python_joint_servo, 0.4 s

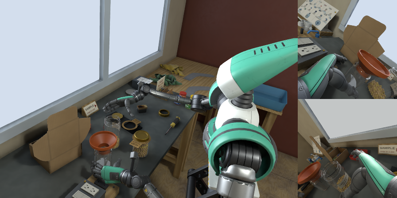R joints 27 44 -18 89 95 -49 19, 566 -194 157, -1 87 -50, 100 1 0, 96, tips 13 -35 108, 21 129 108, 4 125 111, -13 121 110, -32 115 94. L joints 3 37 -28 115 -3 -27 113, 509 94 89, 47 -80 -37, -86 -51 1, 96, tips 15 12 123, 21 -106 124, 4 -106 125, -13 -107 122, -28 -104 102. Torso joints 319. Base. Camera 232 819 862, 15 -86 -49, -97 -23 11
right.servo_j([0.474, 0.776, -0.321, 1.548, 1.664, -0.861, 0.334])
right.gripper.move(0.096)
right.move_thumb(0.013, -0.035, 0.108)
right.move_index(0.021, 0.129, 0.108)
right.move_middle(0.004, 0.125, 0.111)
right.move_ring(-0.013, 0.121, 0.110)
right.move_little(-0.032, 0.115, 0.094)
left.servo_j([0.052, 0.641, -0.486, 2.002, -0.044, -0.471, 1.973])
left.gripper.move(0.096)
left.move_thumb(0.015, 0.012, 0.123)
left.move_index(0.021, -0.106, 0.124)
left.move_middle(0.004, -0.106, 0.125)
left.move_ring(-0.013, -0.107, 0.122)
left.move_little(-0.028, -0.104, 0.102)
torso.move(0.319)
base.move(0.000, 0.000, 0.000)

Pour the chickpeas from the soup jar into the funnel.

right.servo_j([0.476, 0.762, -0.336, 1.549, 1.646, -0.846, 0.342])
right.move_thumb(0.015, -0.024, 0.116)
right.move_index(0.021, 0.119, 0.116)
right.move_middle(0.004, 0.118, 0.118)
right.move_ring(-0.013, 0.117, 0.115)
right.move_little(-0.028, 0.116, 0.093)
